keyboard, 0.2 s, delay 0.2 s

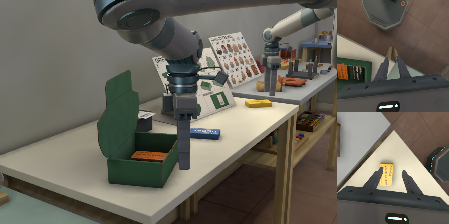R 459 423 1817, 0 100 0, 7 0 -100, 70. L 29 361 863, 0 100 0, 6 0 -100, 30. Base. Camera 1278, 0 27 96, 100 2 0

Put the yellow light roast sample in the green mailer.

B -6 -18 1.6
